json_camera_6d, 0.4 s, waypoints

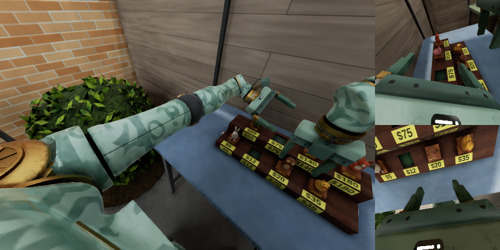R 323 109 364, 0 73 68, 72 48 -51, 72. L 360 -31 475, 74 63 -22, -66 74 -10, 110. Base. Camera 1279, 0 -73 -68
{"right": {"position": [0.323, 0.109, 0.364], "rotation": [0.698, -0.486, 0.527, 0.717, 0.478, -0.508], "gripper": 0.072}, "left": {"position": [0.360, -0.031, 0.475], "rotation": [-0.099, -0.220, -0.971, -0.662, 0.743, -0.101], "gripper": 0.110}, "base": [0.000, 0.000, 0.000]}

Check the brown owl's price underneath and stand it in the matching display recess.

{"done": true}
